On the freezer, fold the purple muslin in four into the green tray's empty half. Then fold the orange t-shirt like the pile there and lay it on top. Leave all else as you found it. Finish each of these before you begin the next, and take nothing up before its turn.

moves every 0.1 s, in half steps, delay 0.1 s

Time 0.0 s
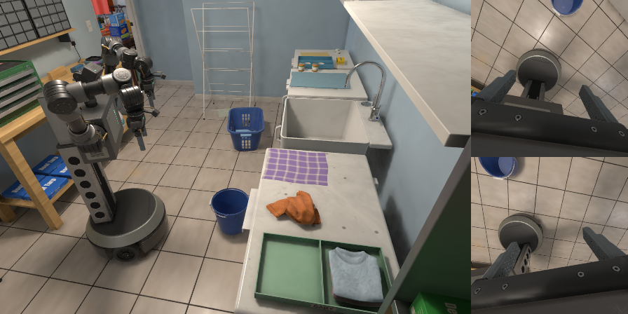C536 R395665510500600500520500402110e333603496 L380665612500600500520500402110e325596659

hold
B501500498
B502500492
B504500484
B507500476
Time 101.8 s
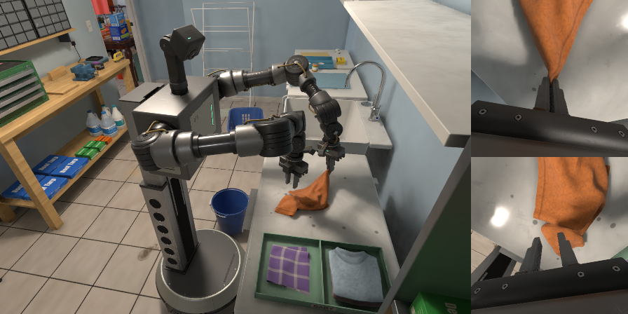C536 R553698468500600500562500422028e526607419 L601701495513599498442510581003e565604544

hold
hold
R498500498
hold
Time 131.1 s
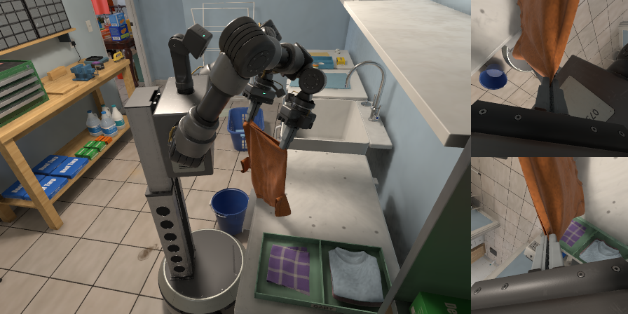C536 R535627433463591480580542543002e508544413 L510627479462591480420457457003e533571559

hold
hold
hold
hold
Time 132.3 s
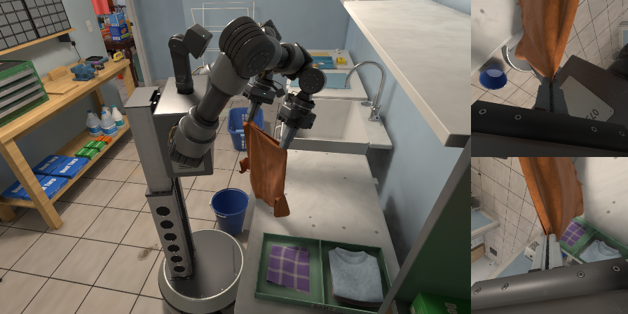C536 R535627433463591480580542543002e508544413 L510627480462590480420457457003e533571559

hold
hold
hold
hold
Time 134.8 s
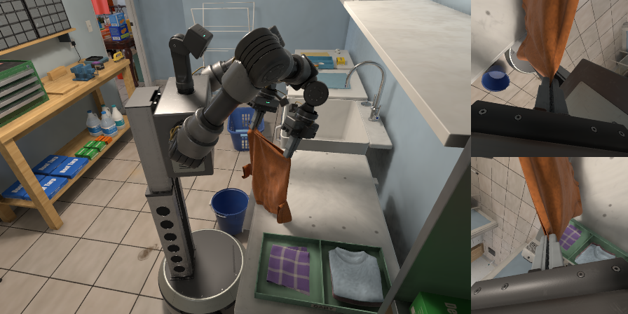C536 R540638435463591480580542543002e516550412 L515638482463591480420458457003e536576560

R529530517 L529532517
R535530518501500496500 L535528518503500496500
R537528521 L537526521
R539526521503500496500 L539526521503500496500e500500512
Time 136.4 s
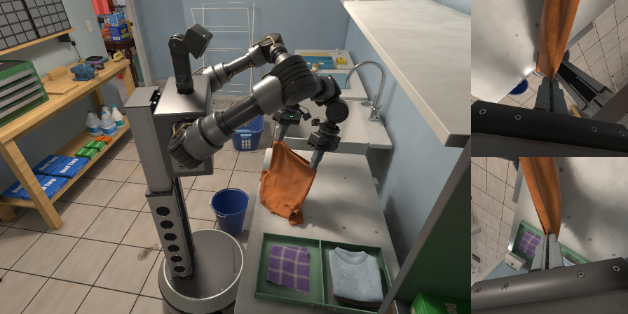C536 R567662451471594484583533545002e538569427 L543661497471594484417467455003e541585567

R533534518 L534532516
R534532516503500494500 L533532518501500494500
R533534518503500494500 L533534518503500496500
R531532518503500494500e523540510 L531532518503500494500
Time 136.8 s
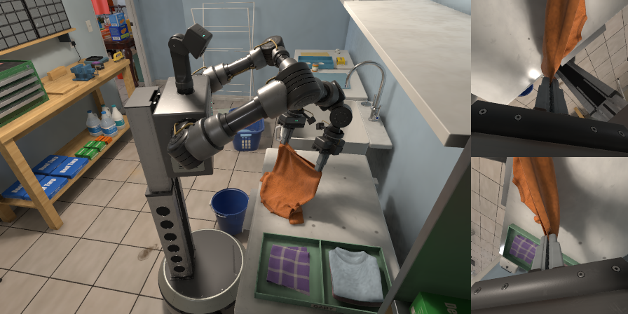C536 R574668454474595486584530546002e542575431 L549668501474596486416470455003e542588567

R531534518503500494500 L531534518
R531534518 L531532518503498494500e504510501
R533534518503500494500 L533534518503498494500e502506498
R533534520503500494500 L533532518503500492500e504512499
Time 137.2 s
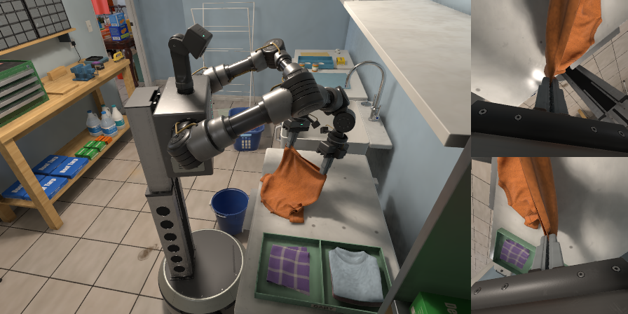C536 R580675458476596487584527546002e546583433 L556675504477597488415474454003e543591567

R531532518503500492500 L531534518503500494500e506518499
R531534518503500492500 L531534518503500492500e506518499
R533534518503500492500e514542511 L533536518503500492500e505514495
R533536518503500492500 L533536520503500492500
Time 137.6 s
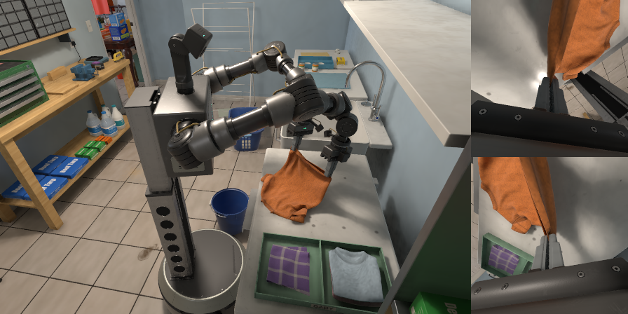C536 R587682461480597489586522547002e549589437 L562681508481598489414478454003e544594567

R533536518503498492500 L533534520505500493500
R533536518503498492500 L533534518503500492500
R531536520503500492500 L533534518503500492500
R531534518503500492500e510544514 L531534518503500494500
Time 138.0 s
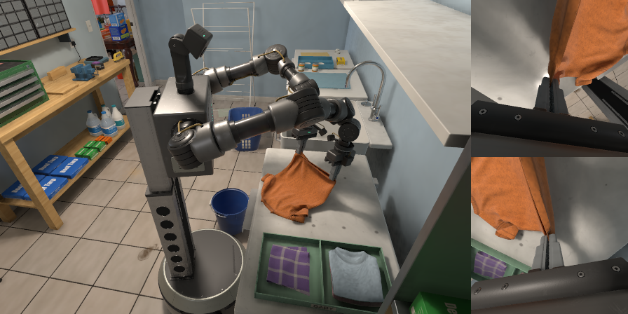C536 R594689465485598492586517548002e551597441 L569689511486599492413484453003e545597566

R531534518503500492500 L531534518505500493500
R532534516505500493500 L532534516505500493500
R530534515503500492500 L530534515503500492500
R529532517503500492500e505544519 L528532515503500492500
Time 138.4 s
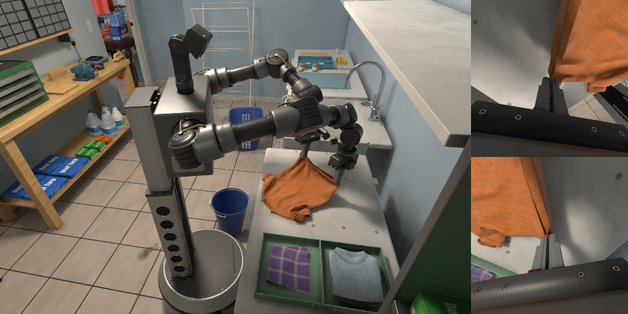C536 R600696468489599494587512548002e553605445 L575695515490599495413488453003e547601564

R527532517503500492500 L527532517503498492500
R528532515505500493500 L527530517503498492500
R528530513503500492500 L528528515503500492500
R526528515503500492500 L526528513505500493500
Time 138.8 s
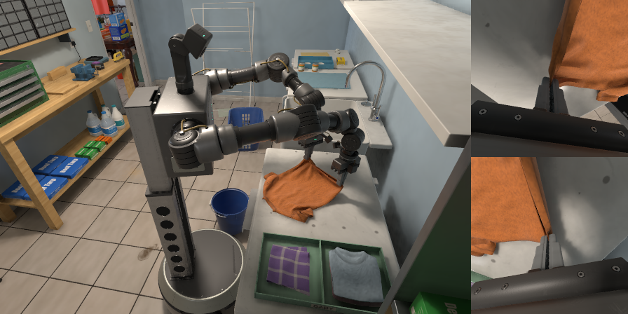C536 R606702472494600497587507548002e553613449 L581702518494600497412494452003e547606563

R524528514503500492500 L526530513505500493500
R524528514505500493500 L526528515504500490500
R526530515505500493500 L524528514503500492500
R526528515503500492500 L524526514503500492500
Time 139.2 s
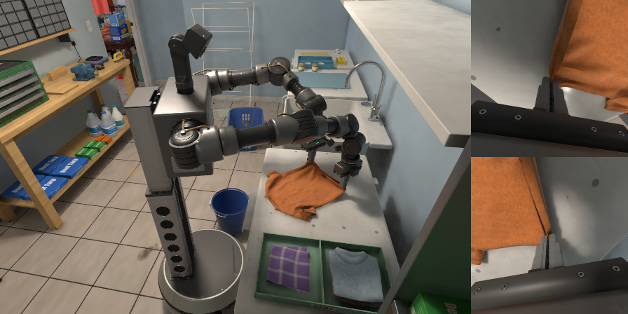C536 R610708474499600500588501548002e553620453 L586707521499600500412499452003e548610561

R522526514503500492500 L520524512503500492500
R513516508503500494500 L515516509503500494500
hold
hold
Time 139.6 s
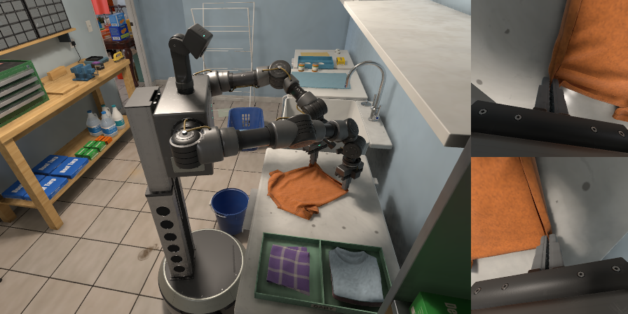C536 R614712477502600502588497548002e552626456 L590712523503600502412503452003e549613561

R500498498
hold
hold
hold
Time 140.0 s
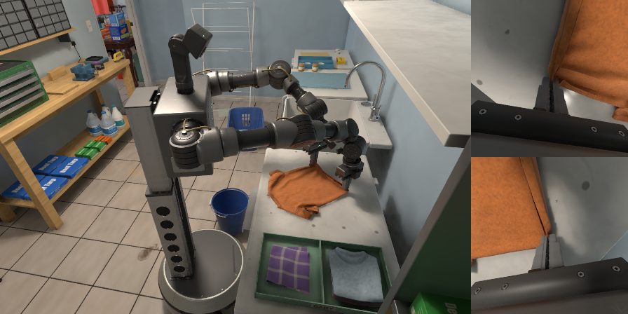C536 R614712476503600502588497548002e552626456 L590712523503600502412504452003e549613560

R504506501500500498500 L500506500500500498500
R508510499501500496510 L500512500501500496510
R508510499501500496504 L502512500500500498503
R506504501500500498507 L502506500502500498500
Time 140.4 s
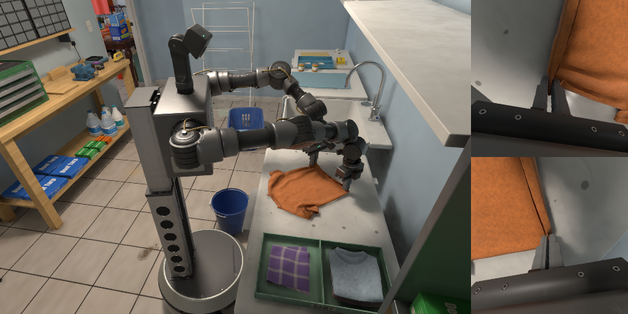C536 R615713476504600502588496548009e552627456 L590713523504600502412505452013e549614561

L502502500502500498496
R502500500
hold
R500500502500500498507 L500500500498500500507
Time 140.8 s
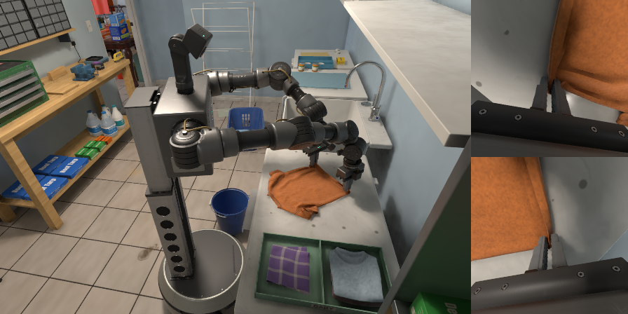C536 R616714476504600502588495548009e552628456 L590714523505600503412506452009e549615560

L502500500
R502498500500500500504 L502500500500500500503
R506498501500500498500 L506498503502500498500
R509498506503500494500 L509498506503500494503
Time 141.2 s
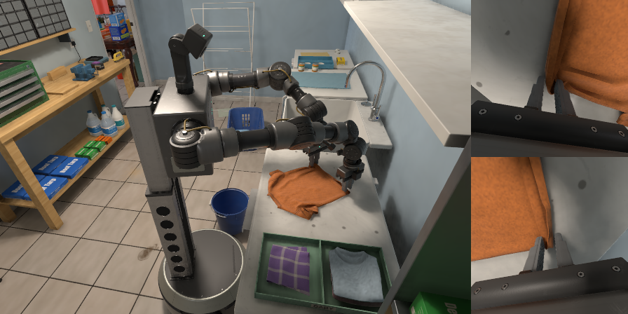C536 R616714476505600502588495548020e552628456 L591714523505600502412506452019e549615560

R513496508506500491500 L515494509506500491500
R517492509506500489505 L517490509506500489503e499486496
R513482506506500491500 L511482506506500491500e497476495
R507470505505500493504 L506472503503500492504
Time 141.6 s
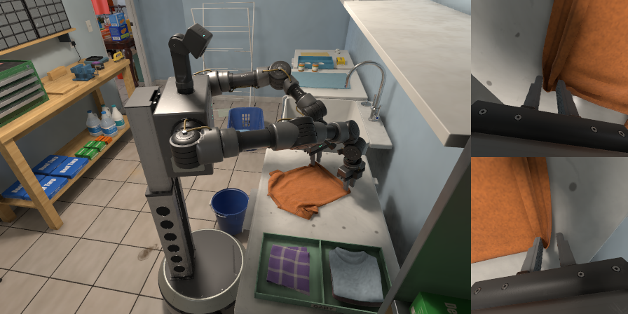C536 R618713478510599505587489548025e553626453 L593713524510599505413512453025e549613559

R502456502503500494500 L500458502503500494500
R500444500503502494504 L500444500503502494504
R496444499502508498500 L498446500502510498500
R492448497502514502503 L498452498502518502503
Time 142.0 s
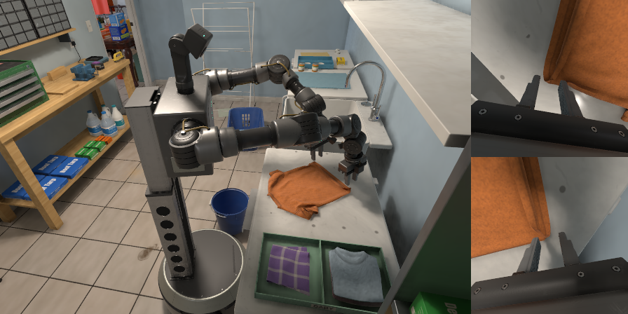C536 R619704478515599508587483546033e554619447 L594704525515599508413517454033e548607560

R488452498499520504500 L500456498501526504500
R483454495499524506504 L501458496501532506504
R475456494499526506500 L501460494499534506500
R467456490499526506503 L499460494499536506503
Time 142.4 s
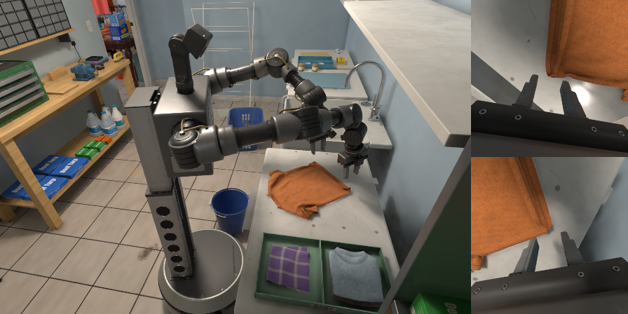C536 R617695478514599506592485536040e554612445 L594696524514599506406515468040e546600561

R459454489499526506500 L499460494501536506500
R453456488499526506504 L501462492501534506503
R448456487501526506500e495458457 L504464490501534506500
R444456486501526506503e490448456 L504464489499534506504e495484491
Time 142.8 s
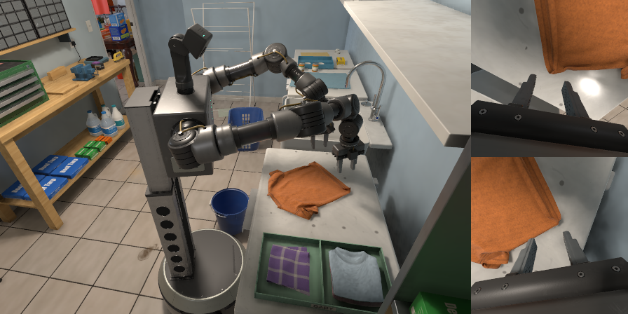C536 R609686476511599503598489516047e553605438 L594687523510599503401510495046e544594560

R436456483499526508500e485444457 L502464488499536506500
R430458482499526508504e483444458 L502466490501534506503
R424458483499526508500e481448456 L504468490501534506500
R420458482501526506503e478446451 L506470487501534506504
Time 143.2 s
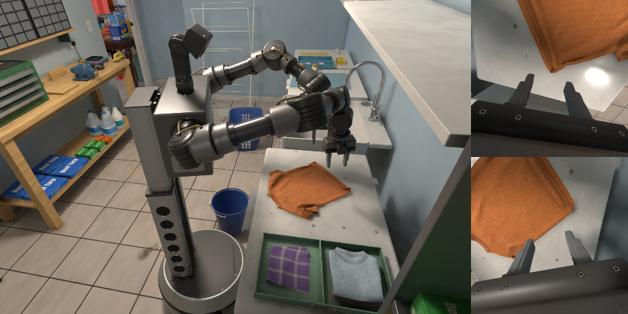C536 R596677473507600501600493498054e551594429 L595681521506600501402506519053e543591558

R414460479501526506500e474450451 L506472487501536506500e496492477
R410462478501526508503e470446454 L504472487501534506503e498498477
R405462477499526508500e470452454 L504474487499534506500e497500473
R408464480499524508500e473464455 L506478487499532504500e495500471
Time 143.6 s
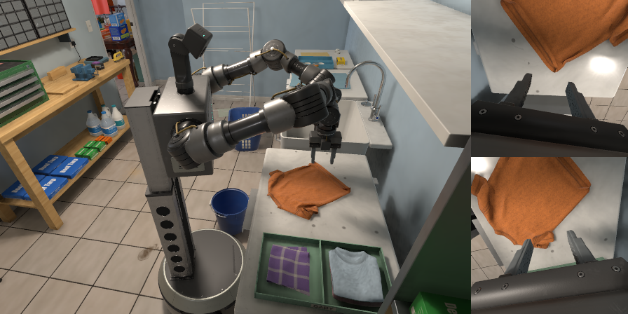C536 R579669468503600500598497480060e546584419 L596675518502600500409502541060e542589553

R437478487e483482469 L504486490500522502500e498502479
hold
R496500501500502502500
hold
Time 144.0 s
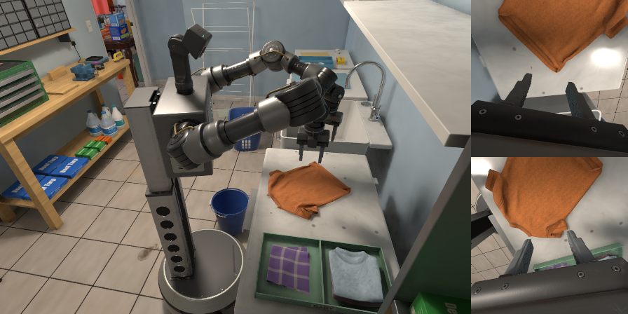C536 R568665466501600500596499472060e542579413 L596672516501600500415501553060e541589549

hold
hold
R477498506502510500503e494488501 L504494501500512500503
R455500514502522500504e489478504 L510492502502522500504e500506488
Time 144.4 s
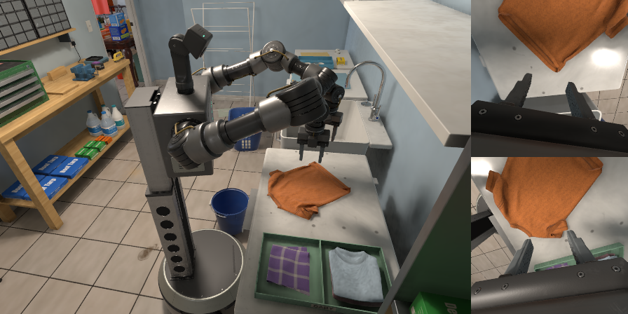C536 R568665466500600499596499471060e542579413 L596673516500600500415501553060e542589549

R442500520500530500500 L511490504502530500500e500506486
R441500522500530500504 L510490504500530500500e500506488
R443498522500530500500 L511490506500530500500
R443498522502530502500 L510490504500530500504
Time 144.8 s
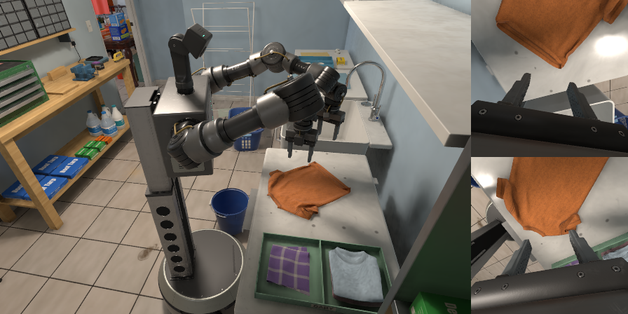C536 R557665470501600500588499453066e540576414 L599671517500600500427500569064e542590547

R441498522502530502500 L512488502500530500500
R441500522502530502504 L510488502500530500500e501506484
R441500522500530500500 L510490504500530500500
R446500521500528500500 L510492504500528500500
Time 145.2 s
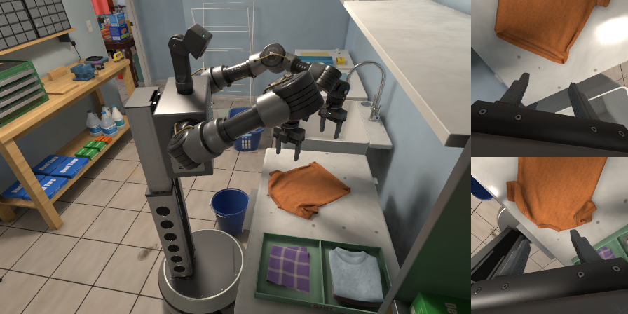C536 R547665474500600500578500438070e540576416 L601669518500600500441500581068e541590544

R463500514500518500500 L508494503500518500500
L504498501500508500503
R498500500502502502500 L500500498
hold
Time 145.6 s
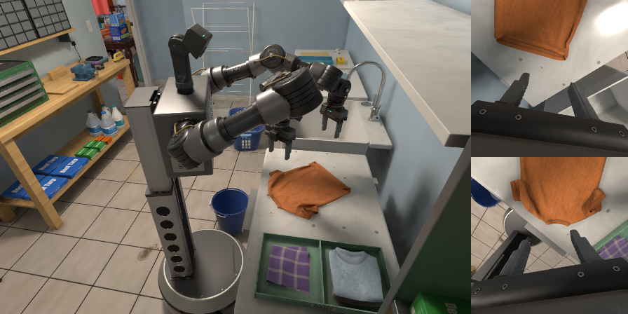C536 R540665477500600500569500428070e541575419 L602668518500600500453500588070e541590542

hold
hold
hold
hold
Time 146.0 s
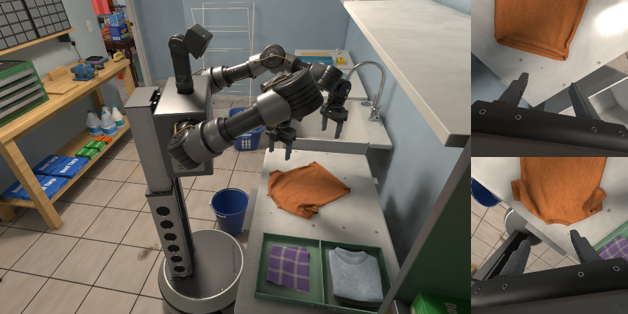C536 R540665477499600501569501428070e541575418 L602668518500600500452500588071e541590542

R501518518500502500494 L493518505500500500493
R502538535500504500488e516518547 L486538510500500500487e513516531
R502550547e520526560 L481550513
R502548549498504500488e520530558 L481550515500500500487
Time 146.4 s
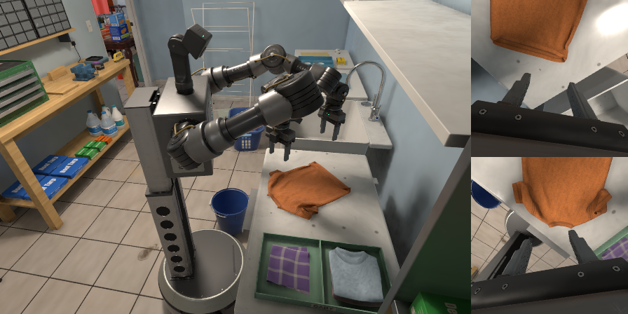C536 R540669480499600501568501427064e542577422 L601671518500600500452500588064e542591545

R502548549e522538557 L479548513
R500548545500504498493e519536554 L478546508500500500494
R501548543 L480548509
R502548545500504498495 L482548509500502500494
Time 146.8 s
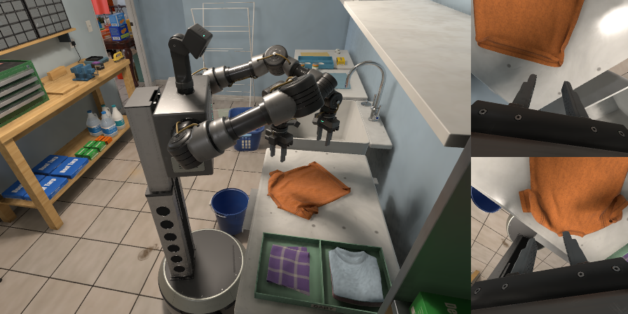C536 R540679489500600500566500425045e547584434 L597681521500600500452500588045e544595553

R502550547500504500500 L481550513
R502550549500504500494 L479550513500500500493
R500548547500504500500 L480548511
R500548545500504500494 L480548511500500500494
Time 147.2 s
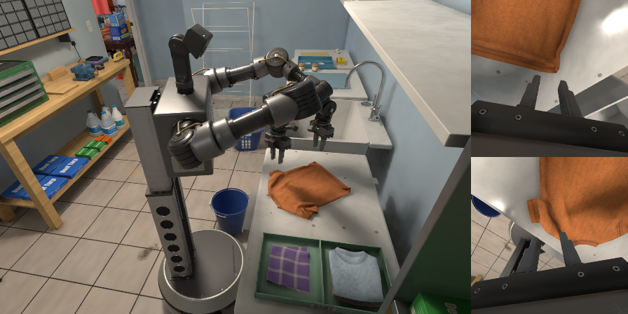C536 R541688498500600499564500424034e549592444 L593691523500600500453500588032e546599559

R502548545502504498500 L480548511
R503546543502504498500 L482546511
R501530529 L488530508
hold
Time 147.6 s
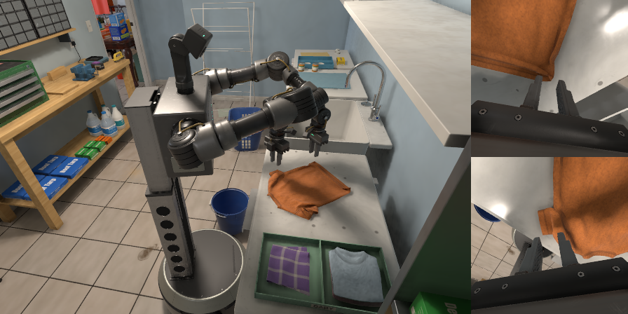C536 R541699508500600500562500422028e550600454 L589701526500600500453500588026e547604563

hold
hold
hold
hold
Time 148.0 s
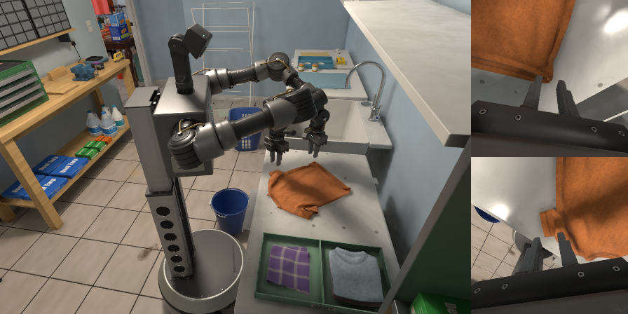C536 R541699509500600500562500422028e550601455 L589702526500600500453500588026e547605564

hold
R500500502 L502500500
hold
hold
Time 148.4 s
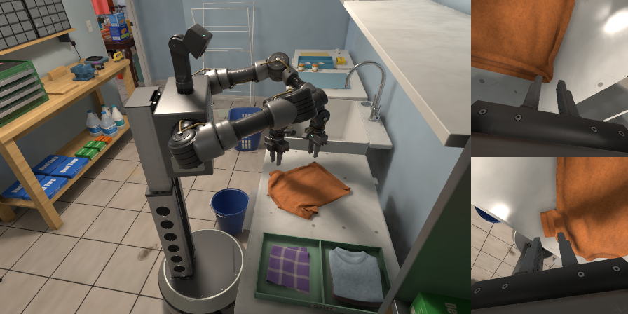C536 R541700509500600500562500422028e550601455 L589702526500600500453500588026e547605564

hold
R498518502500500500497e498506510 L502514500
R495536503 L502528502
R495546503500502500500 L502538502
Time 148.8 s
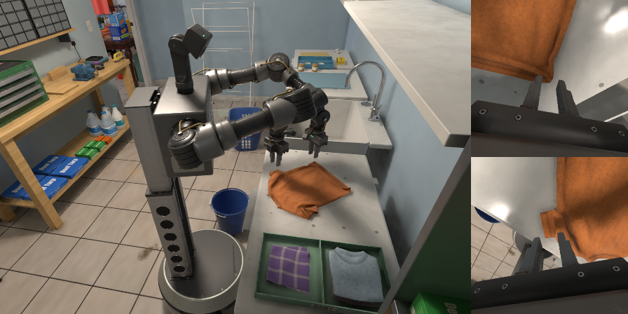C536 R541702509500600500562500422028e550602456 L589704526500600500453500588026e547606564

R495546503 L502540502
R493546503 L504538503498502500500
R493544503500502500500 L502536502
R496528501 L502522502
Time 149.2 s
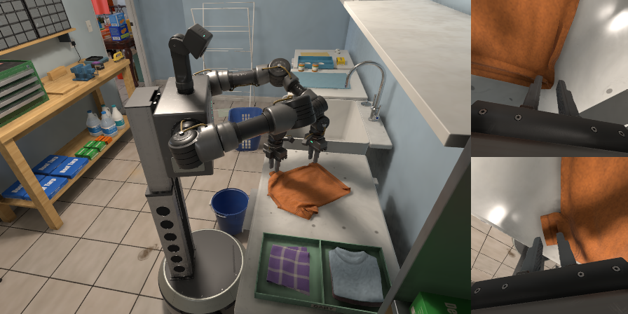C536 R540711510500600500561500421025e550609459 L590711527500600500454500589026e548612563

L500510500500500500500
R500500500
hold
hold
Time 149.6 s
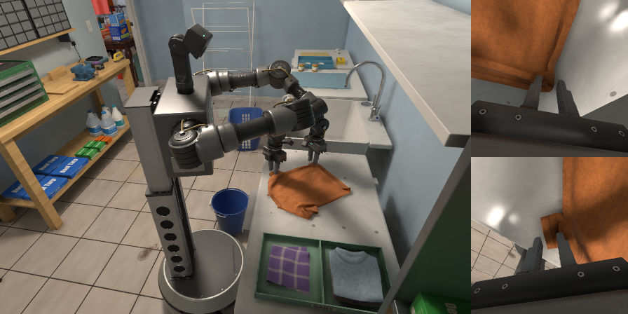C536 R540713510500600500561500420025e551612459 L590713527500600500454500589026e549614563

L500498500
hold
L498498498
L498498498
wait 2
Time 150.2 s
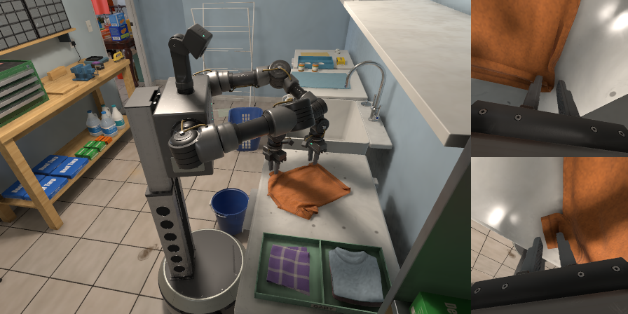C536 R540713510500600500561500420025e551612459 L590713526500600500454500589026e549614563

hold
R500502500
R500504500 L500502500
R500504500 L500506500
R500504500 L500508500
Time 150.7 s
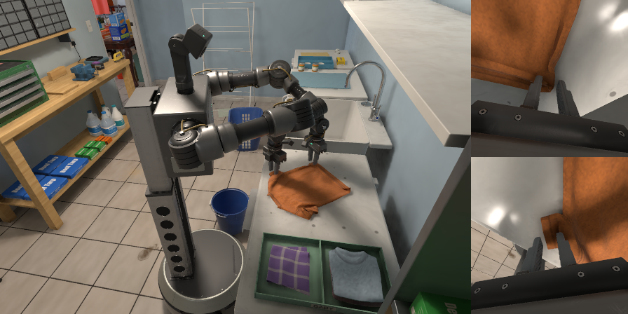C536 R540714510500600500561500420025e551612459 L590713526500600500454500589026e549614563

R500506500 L500506500
R498506500 L500504500
R498506500 L500506500
R500506500 L500506500
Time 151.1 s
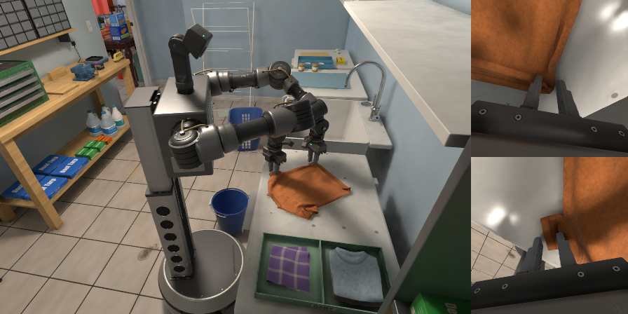C536 R540715510500600500561500420025e551613460 L590715526500600500454500589026e549615563

R500506500 L498506500
R500504500 L498506500
R500504500500500500495 L498506500500500500496
R500504500 L500506500
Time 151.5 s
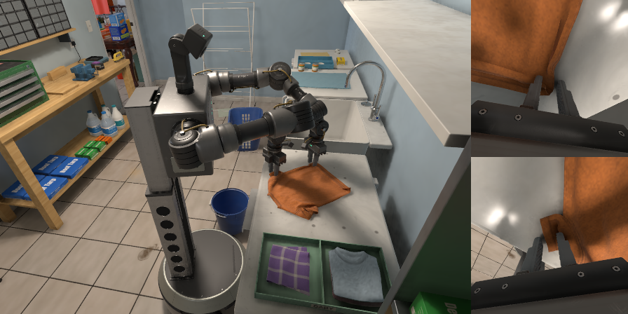C536 R540716510500600500561500420025e551614460 L590716526500600500454500589026e549616563

R500506500 L500506500
R500506500 L500508500
R500506500 L500508500
L500506500
